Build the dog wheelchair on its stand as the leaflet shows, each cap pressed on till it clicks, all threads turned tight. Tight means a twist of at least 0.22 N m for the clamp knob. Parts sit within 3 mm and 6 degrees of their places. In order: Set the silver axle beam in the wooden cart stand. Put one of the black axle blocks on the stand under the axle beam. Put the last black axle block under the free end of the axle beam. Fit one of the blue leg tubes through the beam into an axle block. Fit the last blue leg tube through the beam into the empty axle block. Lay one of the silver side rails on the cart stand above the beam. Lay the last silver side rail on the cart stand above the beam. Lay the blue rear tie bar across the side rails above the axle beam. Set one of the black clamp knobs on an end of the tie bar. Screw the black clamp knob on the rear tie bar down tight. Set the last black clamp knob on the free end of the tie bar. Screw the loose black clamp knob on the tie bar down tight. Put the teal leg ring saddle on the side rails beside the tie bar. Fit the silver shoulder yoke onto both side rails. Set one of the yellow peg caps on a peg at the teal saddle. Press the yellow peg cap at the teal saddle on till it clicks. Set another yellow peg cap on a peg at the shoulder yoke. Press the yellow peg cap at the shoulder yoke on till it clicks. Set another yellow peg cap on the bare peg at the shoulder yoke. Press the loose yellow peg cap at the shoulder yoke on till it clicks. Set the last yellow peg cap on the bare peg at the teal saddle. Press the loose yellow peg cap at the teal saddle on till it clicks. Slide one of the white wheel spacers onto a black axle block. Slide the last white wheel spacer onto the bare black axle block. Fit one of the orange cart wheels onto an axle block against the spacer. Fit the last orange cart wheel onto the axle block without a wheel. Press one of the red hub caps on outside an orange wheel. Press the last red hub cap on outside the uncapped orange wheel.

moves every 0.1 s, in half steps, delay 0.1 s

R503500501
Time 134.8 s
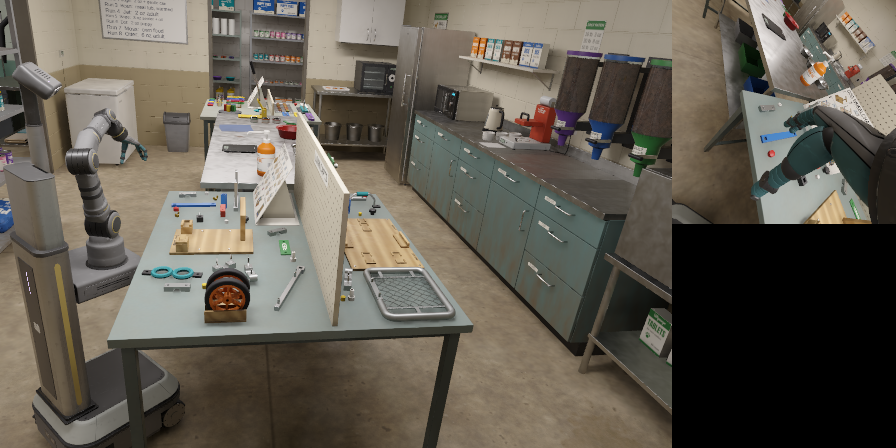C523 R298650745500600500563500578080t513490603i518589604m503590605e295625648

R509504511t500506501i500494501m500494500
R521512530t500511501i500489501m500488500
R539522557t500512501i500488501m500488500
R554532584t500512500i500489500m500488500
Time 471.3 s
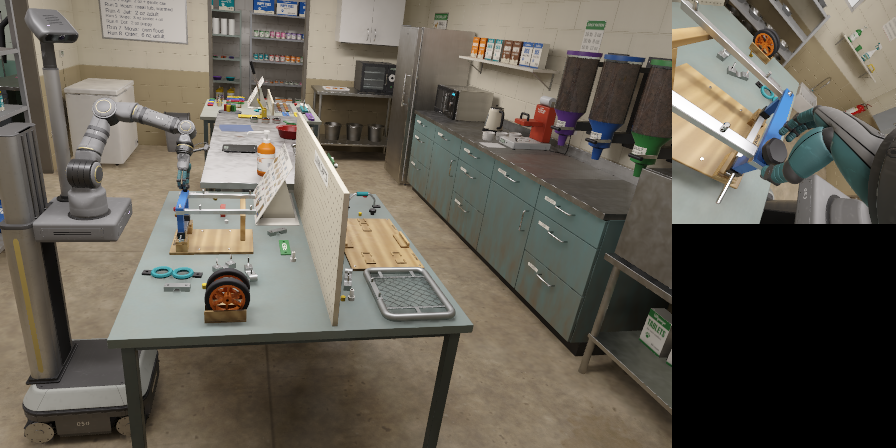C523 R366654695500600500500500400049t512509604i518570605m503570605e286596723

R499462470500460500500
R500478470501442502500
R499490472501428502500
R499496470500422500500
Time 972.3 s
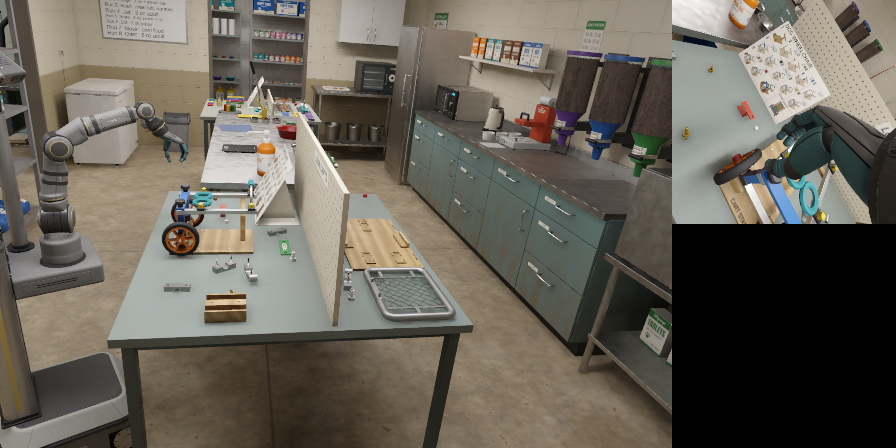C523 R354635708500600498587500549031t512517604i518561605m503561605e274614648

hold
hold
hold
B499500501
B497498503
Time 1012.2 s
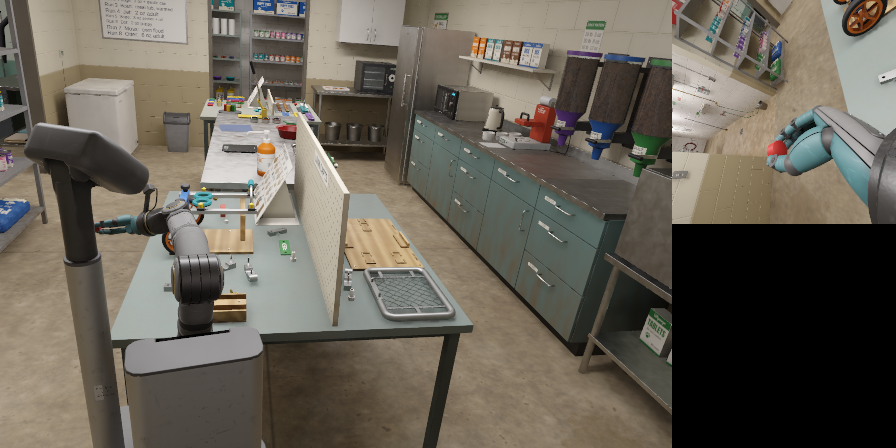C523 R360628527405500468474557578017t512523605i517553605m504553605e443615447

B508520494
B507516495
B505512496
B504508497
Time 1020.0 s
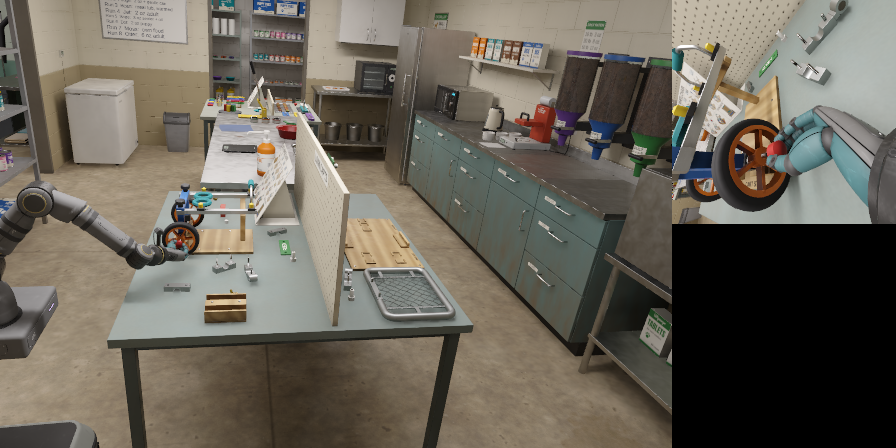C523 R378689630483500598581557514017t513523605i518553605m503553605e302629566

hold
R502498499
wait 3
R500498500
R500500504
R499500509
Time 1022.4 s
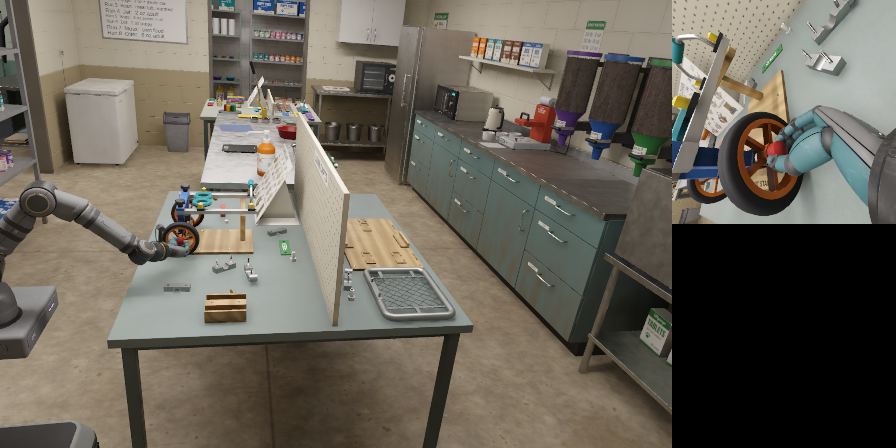C523 R377689638483500599581557514017t512523604i518553605m503553605e302629568

hold
R499500507
Ri500488495
R498498505499498498500m500496498
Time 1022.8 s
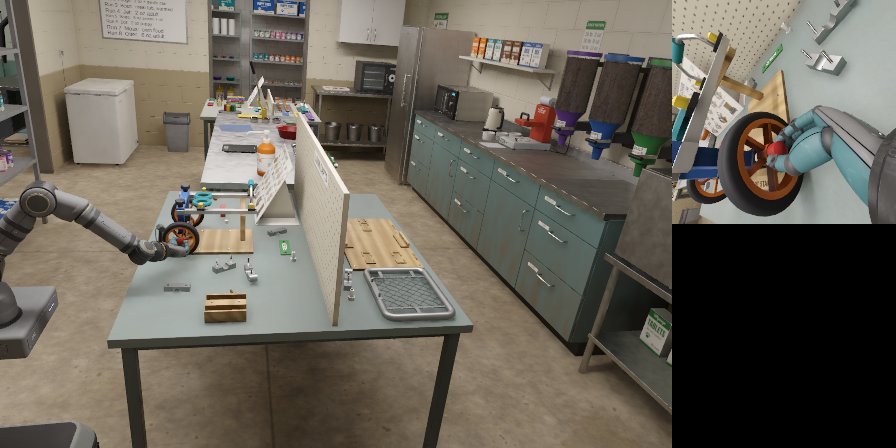C523 R377689638483500599581557514016t512524604i517552605m504553605e302629568

hold
hold
hold
R501498502
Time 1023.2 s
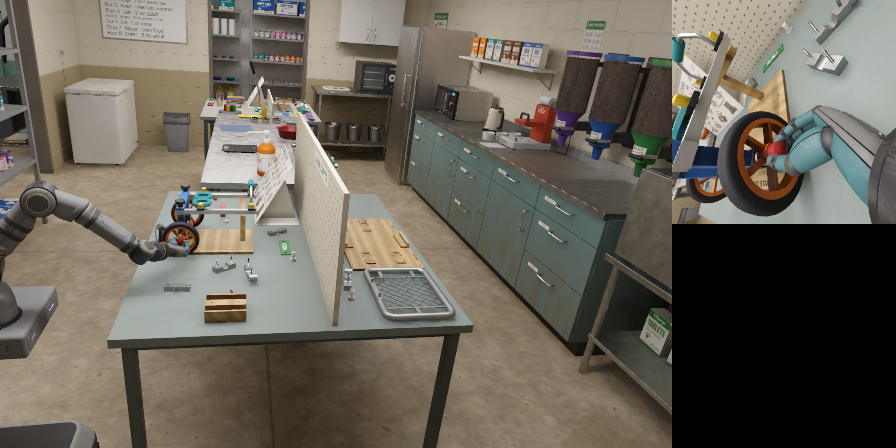C523 R377689638482501598581557514016t513524604i518552605m504552604e302629568

R500498500
R501498497
R500498496
hold
hold
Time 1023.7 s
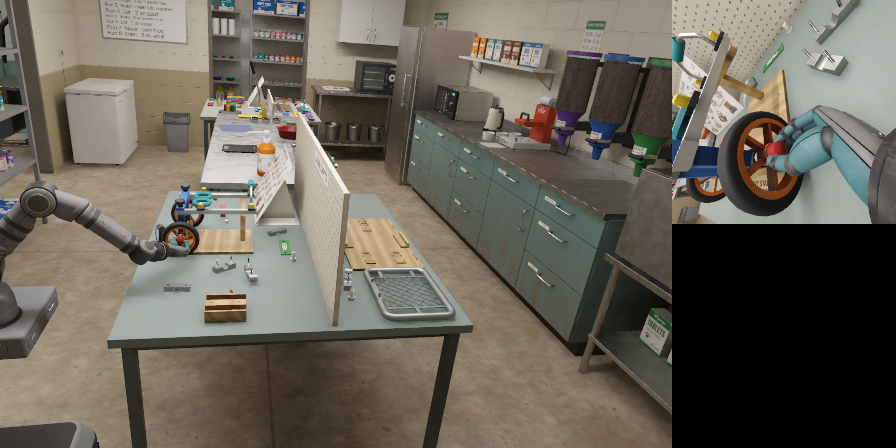C523 R377689638482501598581557514016t513524604i518552605m504553604e303629568

Rt502513496i499491497m500497499
Rt501504499i500497499m500499500
Rt500499500i500501500m500501500
Rt500499500i500501500m500501500
Rt500498500i500501500m500502500
Rt500498500i500502500m500502500
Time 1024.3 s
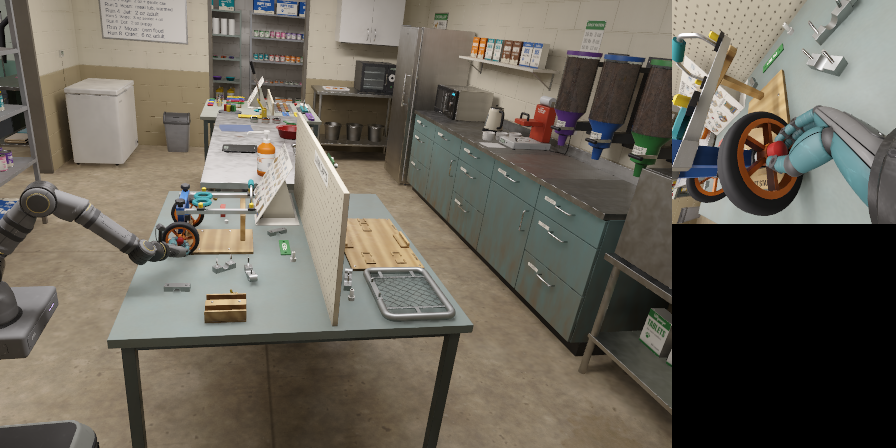C523 R377689638482501598581557514020t512522605i518554605m504555605e302629568

Rt500495500i500506500m500505500
Rt500496500m500505500
Rm500504500
Ri500502500
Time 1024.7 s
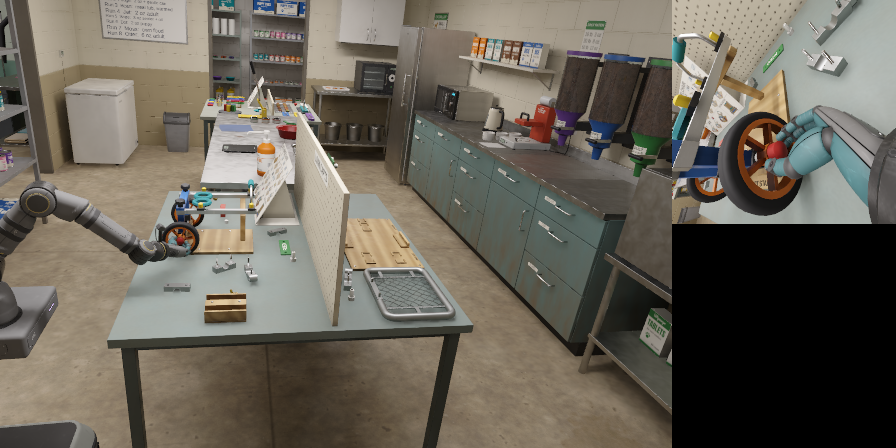C523 R377689638482501598581557514030t512518605i518560605m504560605e303629568

R500500496m500501500
R503496477
R507488458
R508458456
R505422465
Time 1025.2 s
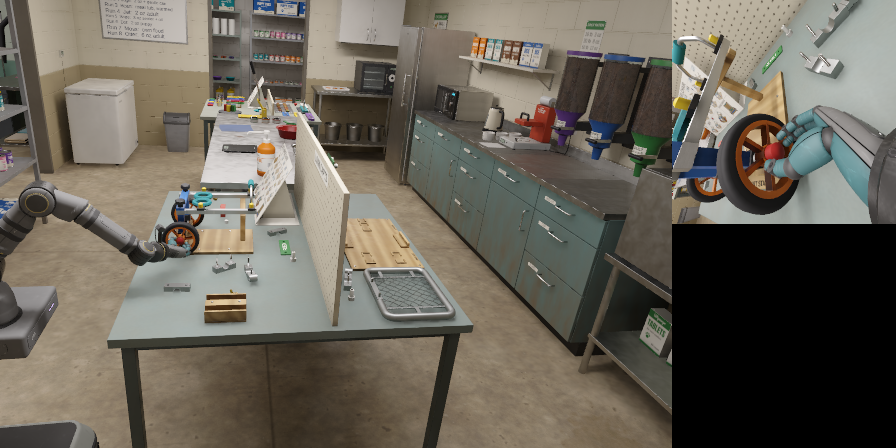C523 R377688634482501598581557514031t512517605i518561605m504561605e302628566

R503388481
R501366491
R501354497
R499350498
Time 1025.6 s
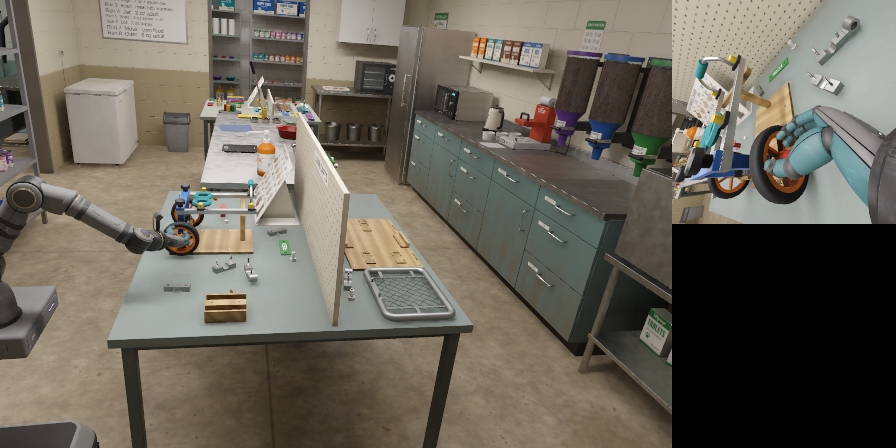C523 R378674631482501598581557514031t512517605i518561605m504561605e296624563

R490356498497498497500
R478370494489496494500
R467396494470490486500
R463424494453484476500
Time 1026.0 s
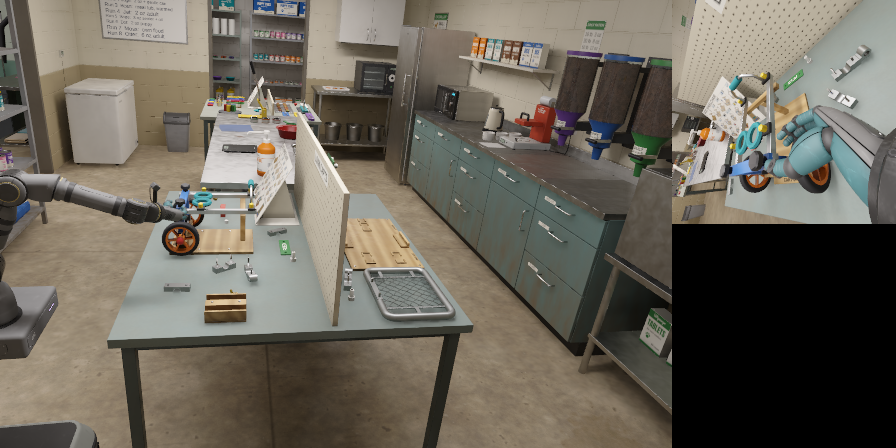C523 R377650631481503598582556514031t512517605i518561605m504561605e288619560

R457446496439480469500
R452460494433478465500
R448464494431476464500
R445468493431476464500
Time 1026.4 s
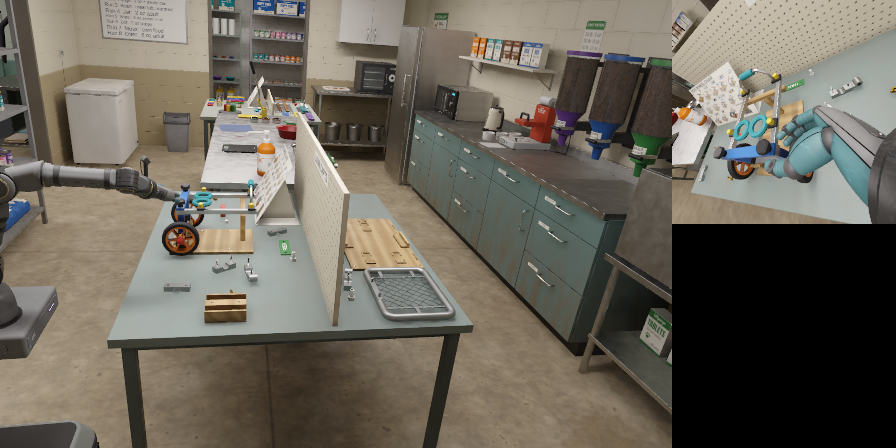C523 R368640630474540588590544506031t512517605i518561605m504561605e281617559

R443470493431476464500
R441470494431476464500
R441470494431476464500
R440472497431478464500
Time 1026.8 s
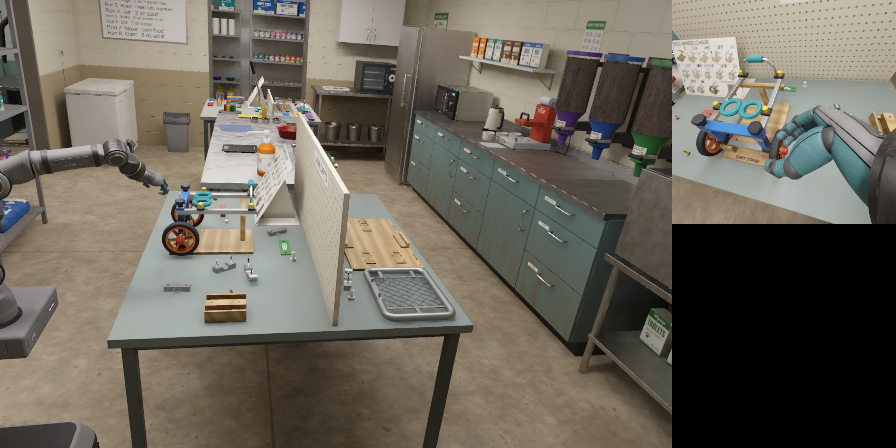C523 R360637628475571566596529505031t512517605i518561605m504561605e278616559

R440472497431478464500
R440474497431478464500
R445476497437478468500
R452480498445482471500
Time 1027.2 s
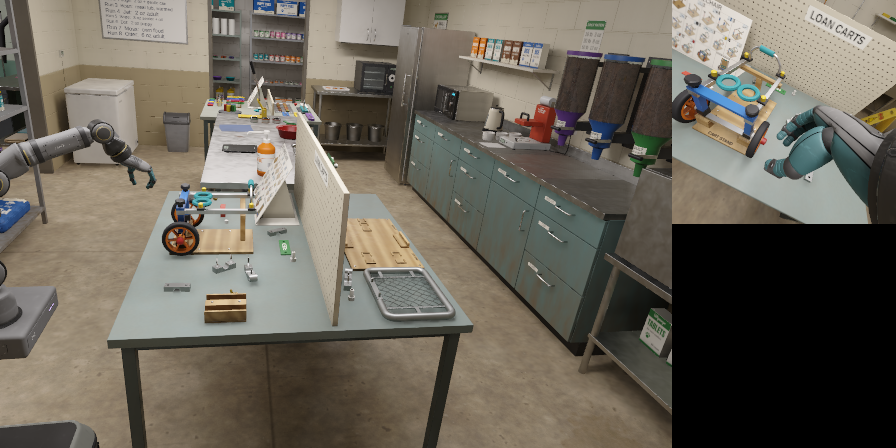C523 R349633627488596525599509511031t512517605i518561605m504561605e274615561

R464484497458486478500
R477490497472490486500
R488494498
hold
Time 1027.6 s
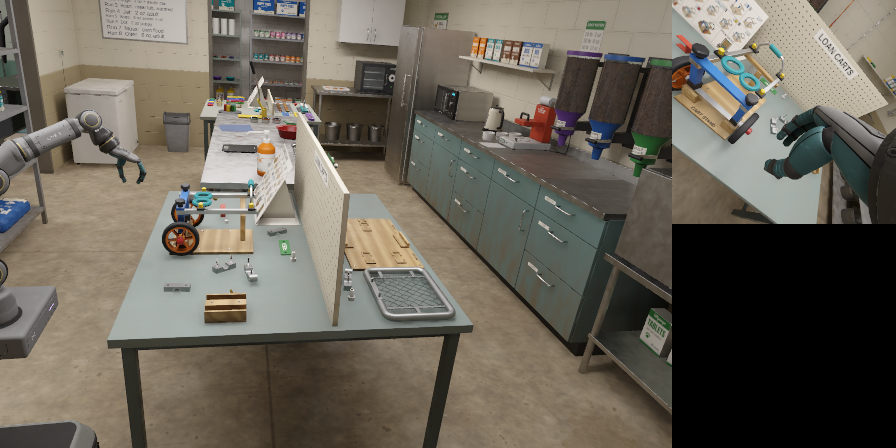C523 R343630626499600502598500518031t512517605i518561605m504561605e272615562

R499500498497500499500
R501500497
hold
hold
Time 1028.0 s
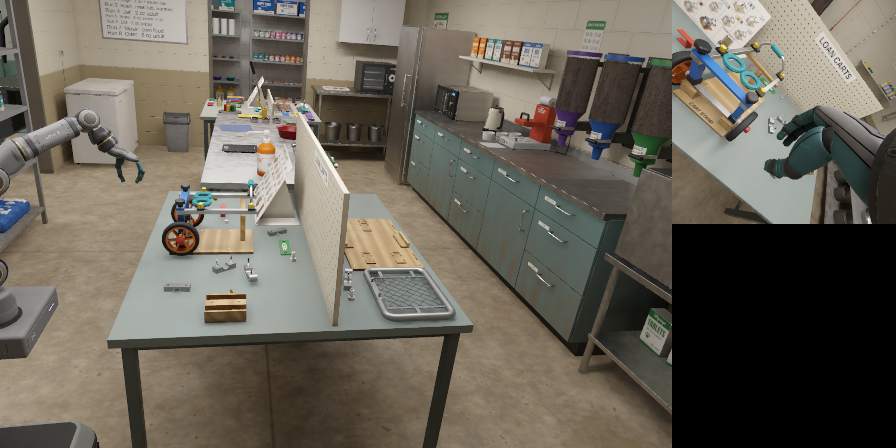C523 R343630626500600500598500518031t512517605i518561605m504561605e272615562

B502503500
B507513499
B515526497
B522539496
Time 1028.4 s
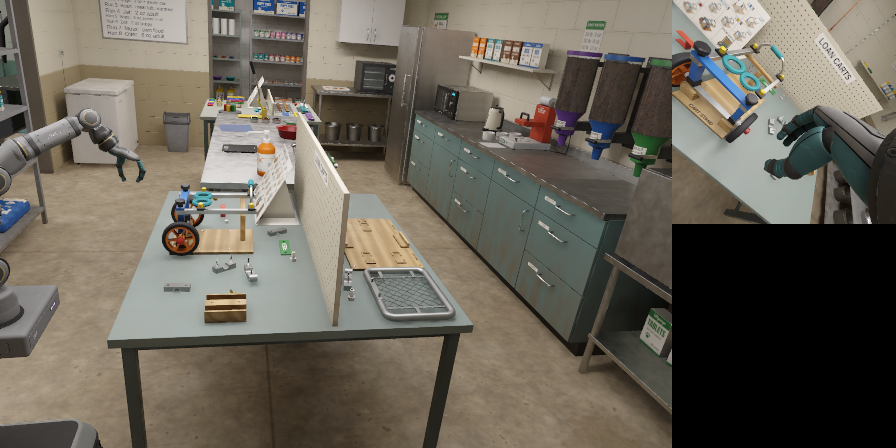C523 R344630628500600501598500518031t512517605i518561605m504561605e273615564

B527547496
B529551496
B529550495
B526545496
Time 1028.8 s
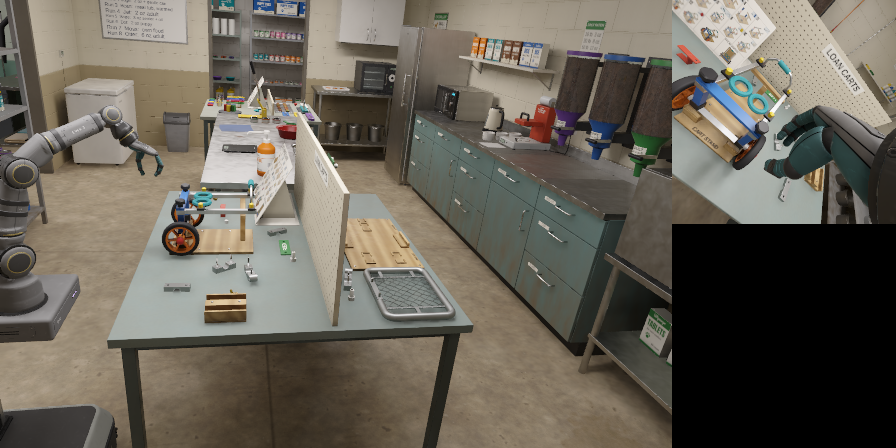C523 R353630652500600500599500517031t512517605i518561605m504561605e282615589

B520535497
B513523498
hold
hold
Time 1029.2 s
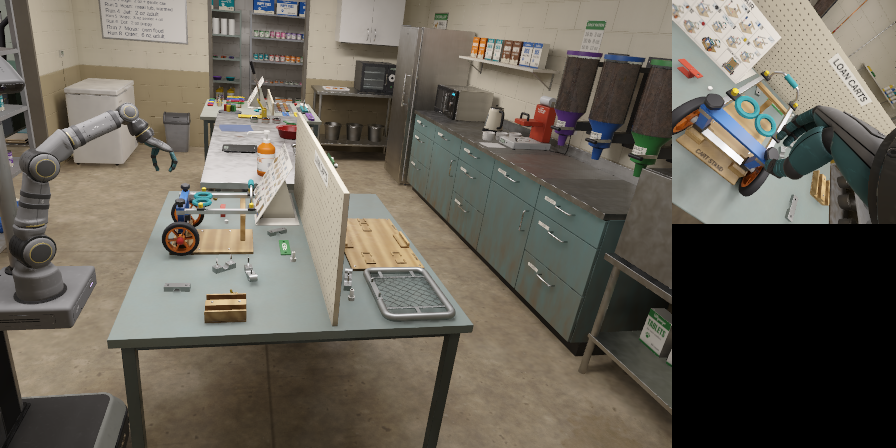C523 R358630663500600500599500516031t512517605i518561605m504561605e286615600

hold
hold
hold
hold
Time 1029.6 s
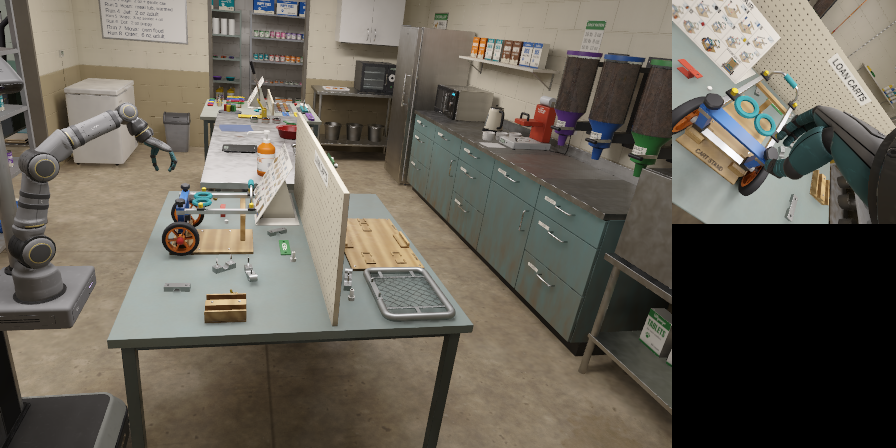C523 R358630662500600500599500516031t512517605i518561605m504561605e286615600

hold
R504500498
R506500498
hold
R506500498
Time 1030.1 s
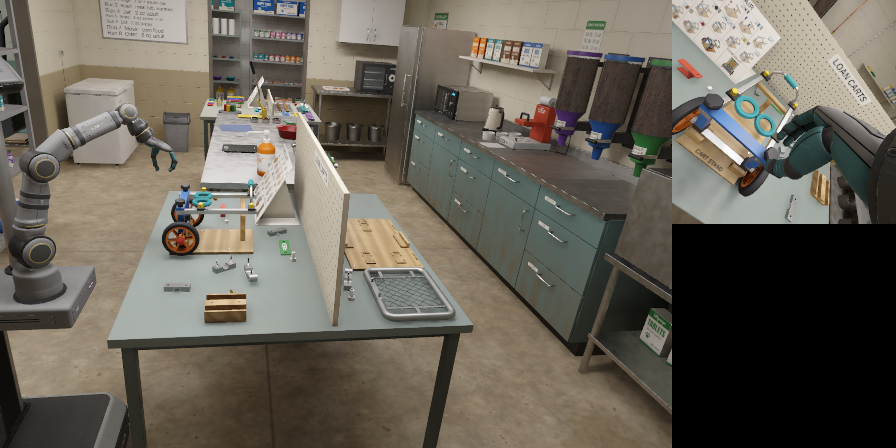C523 R358630662500600500599500516031t512517605i518561605m504561605e287615600

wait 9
R501498497
hold
hold
R521504498t501506500i500495500m500495500
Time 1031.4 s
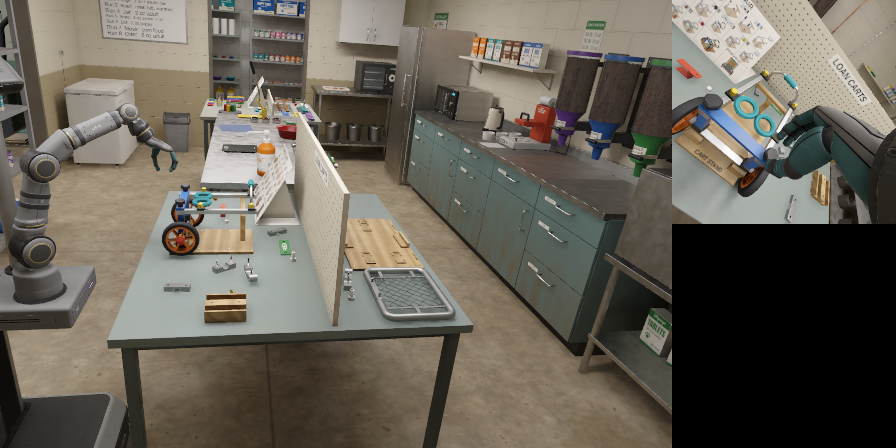C523 R359630662500600500599500516031t512517605i518561605m504561605e287615600

R543512499
R574522500i500495500m500495500
R594530502t500505500i500495500m500495500
R612534503i500495500m500495500
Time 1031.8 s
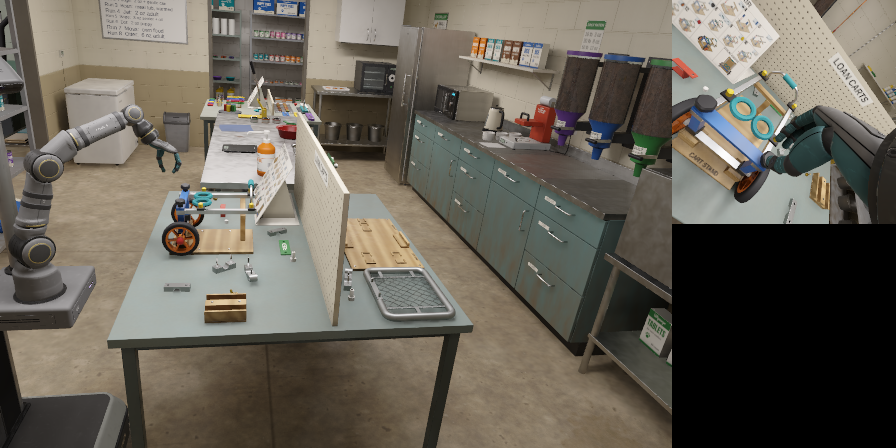C523 R366632663500600500599500516020t513523605i518556605m504555605e292617604

R619536505500498500500t500504500i500495500m500495500
R616536504t500504500i500495500m500495500
R603532503t500505500i500495500m500495500
R581524501t500505500i500494500m500495500
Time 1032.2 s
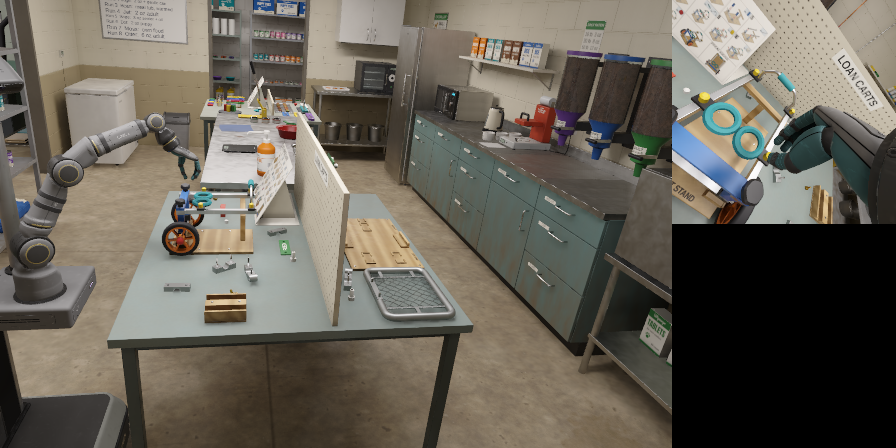C523 R385638664499600500599501517009t513528605i518549606m504549605e305625613

R556516500t500505500i500494500m500495500
R532508500t500505500i500495500m500495500
Rt500505500
R506500498t500503499i500496499m500499499
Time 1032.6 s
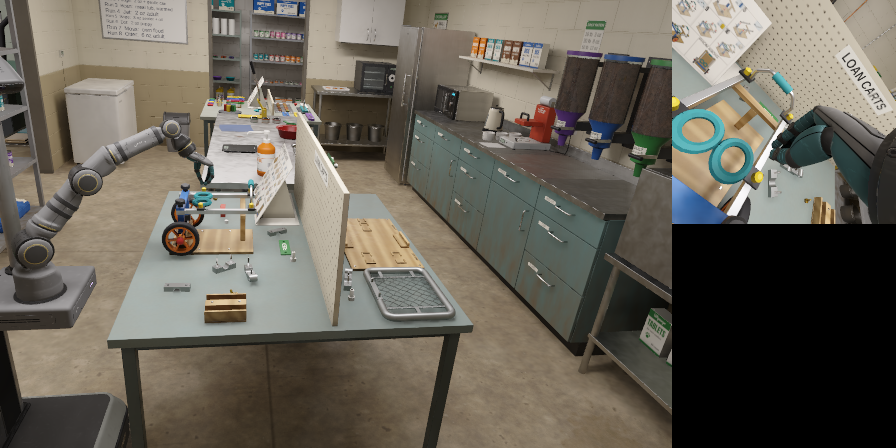C523 R393641664499600500599501517000t513533605i518544606m504544605e312630616

Rt500509497i499493498m500497499
Rm500497499
Rt500504499i500496499m500498500
Rt501504499 B504499500
Rt501503499 B516496500
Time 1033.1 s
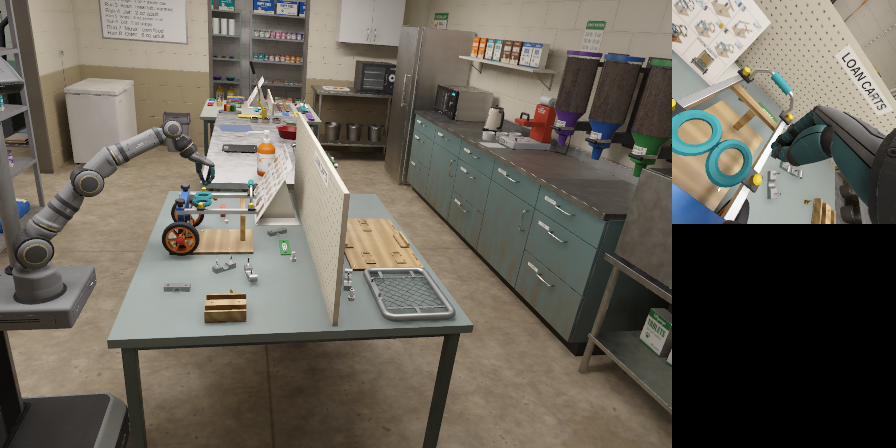C523 R394641664500600500599500517000t512535605i518542605m503541605e313631616

Ri499498499 B530493500
B537491500
B532492500
Ri500499500 B518495500
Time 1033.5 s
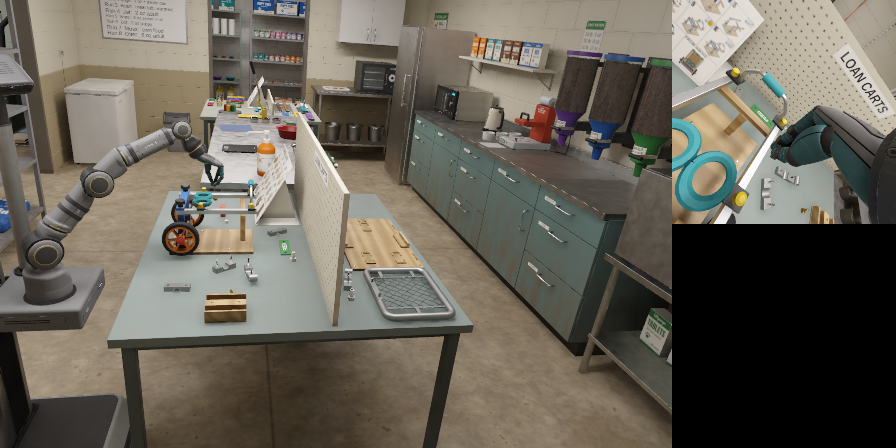C523 R407642663500600500599500517000t512534605i517541605m503541605e326631615

hold
hold
hold
Ri500498499
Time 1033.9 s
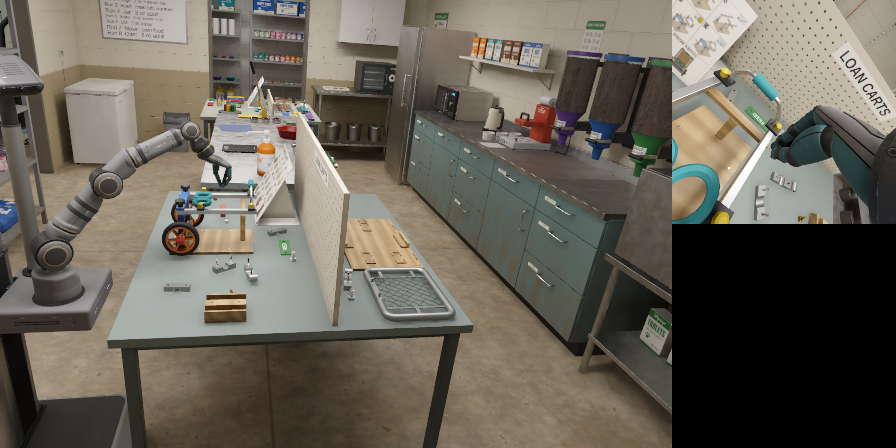C523 R409641663500600500599500517000t512534605i518542605m503541605e327631615

hold
Rt500504499
hold
hold
Rt501504499i500501500
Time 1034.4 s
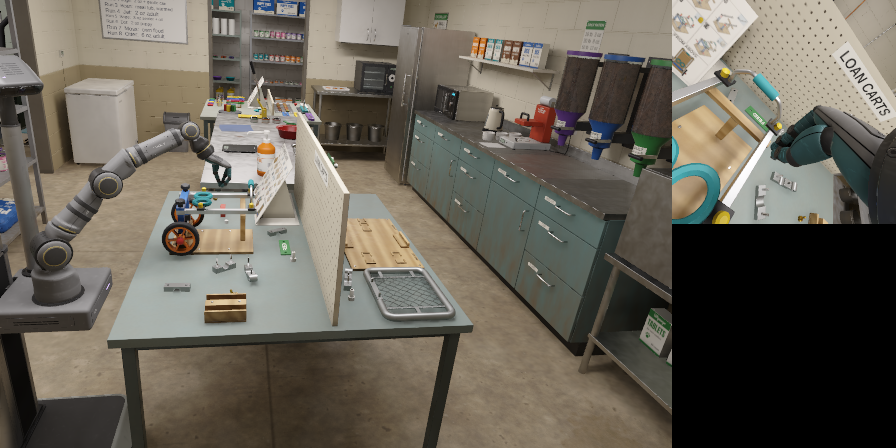C523 R409641663500600500599500517000t512534605i518541605m503541605e327631615

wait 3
R511516506t500503498
R521536515
R534558525
R538568528t501505499i501500500
R534564525
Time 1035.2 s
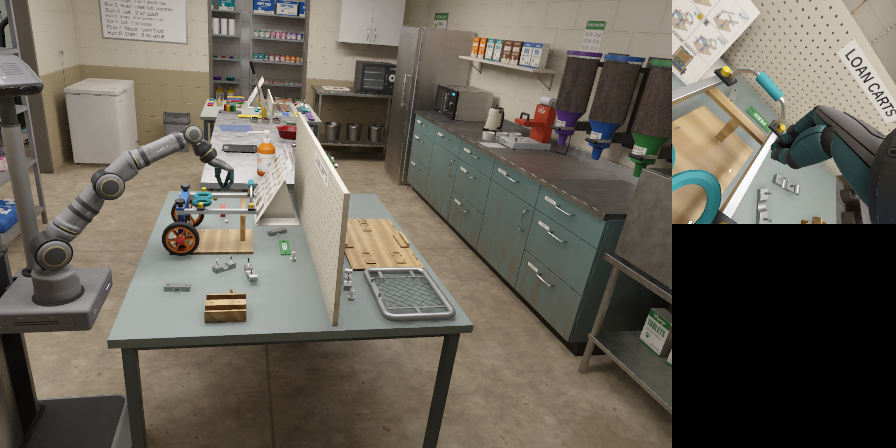C523 R412647666500600500599500517000t512533604i518541605m503541605e330634617

R527550519
R517530510t500503499i500501500
hold
hold
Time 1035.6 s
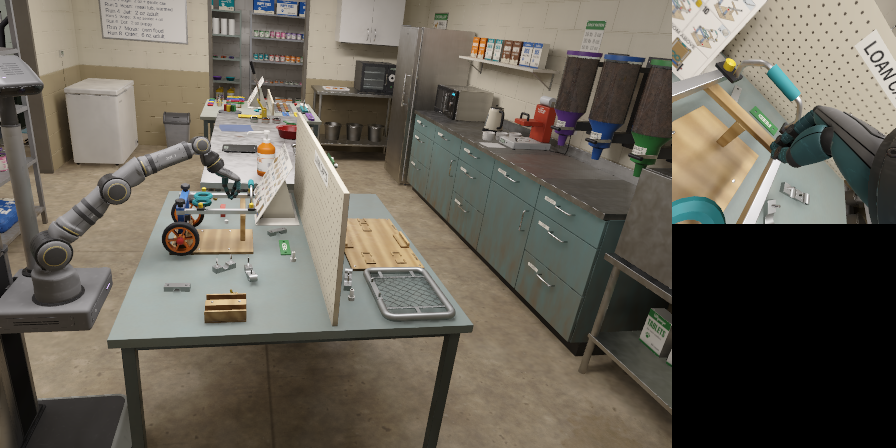C523 R416655669500600500599500517000t512534604i519541605m503541605e332637618

hold
hold
hold
Rt500504499
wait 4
R501514497
R501530497
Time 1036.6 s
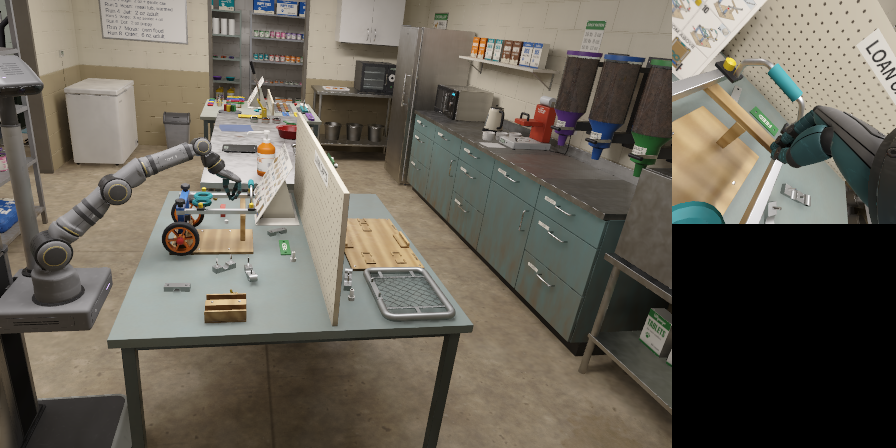C523 R417656669500600500599500517000t512534604i518540605m503541605e332637618

R501542497
R501546497500502500500
R500542496
R500532494
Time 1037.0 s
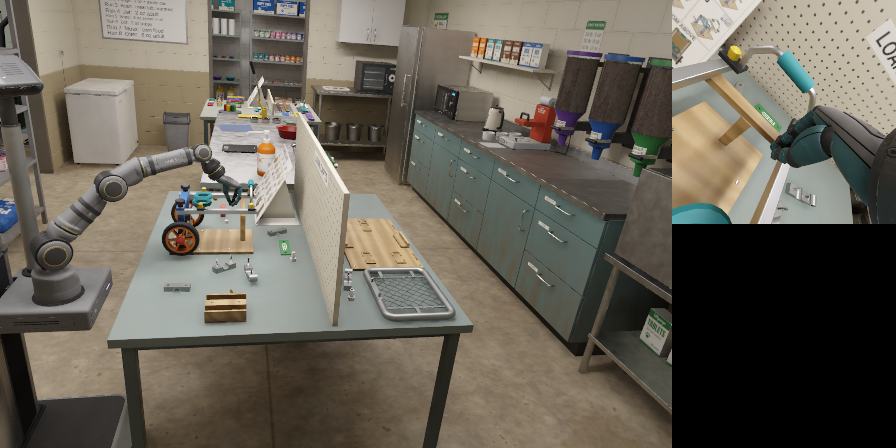C523 R417662669500600500599500517000t512534604i518540605m503541605e330634617

R501520491
R501508487
R503502486
R504500483
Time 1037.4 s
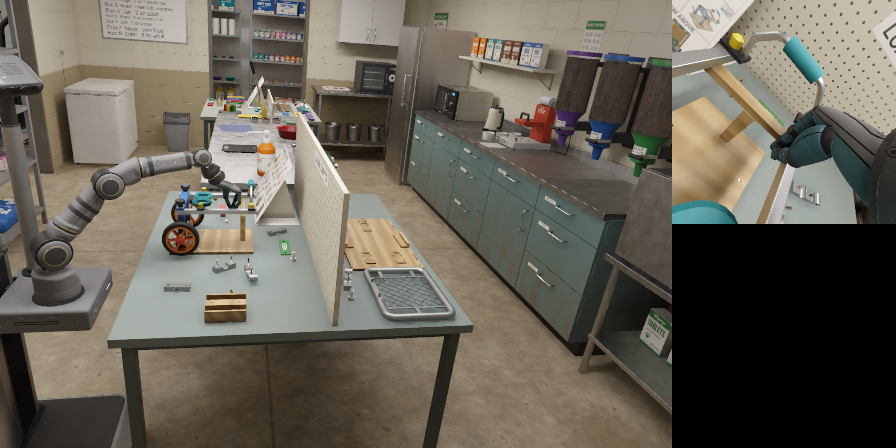C523 R417666668500600500599500516000t512534604i518540605m503541605e328632616

hold
hold
hold
hold
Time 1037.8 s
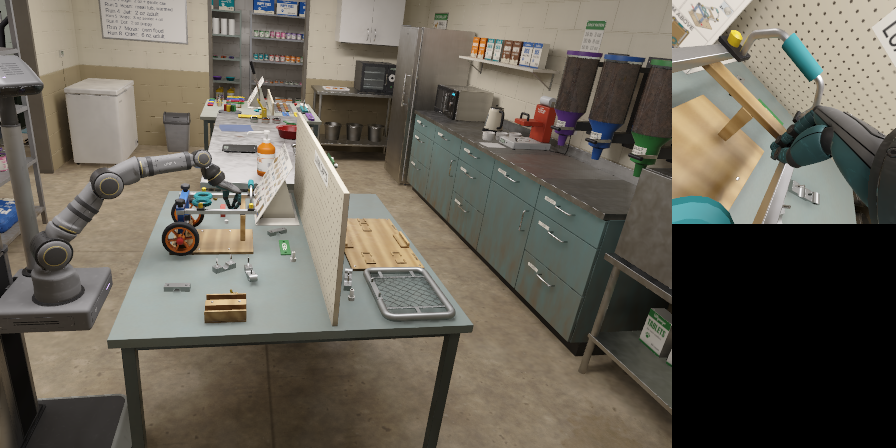C523 R417666667500600500599500516000t512534604i518541605m504540605e328631615

hold
R503500492
R502500490
hold
